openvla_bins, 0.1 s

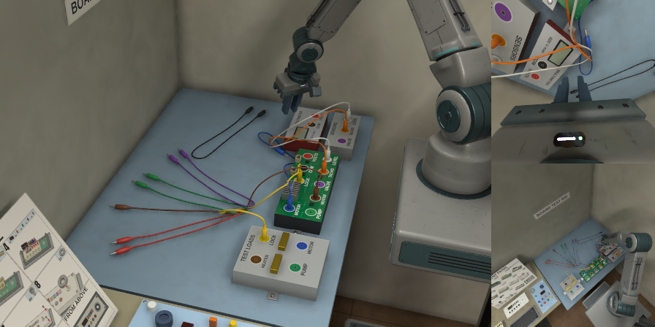R 120 -150 1735, -15 63 76, -88 26 -39, 17. Base. Camera 1008, 1 -81 -58

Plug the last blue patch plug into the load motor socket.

118 132 132 118 130 123 39 128 128 128
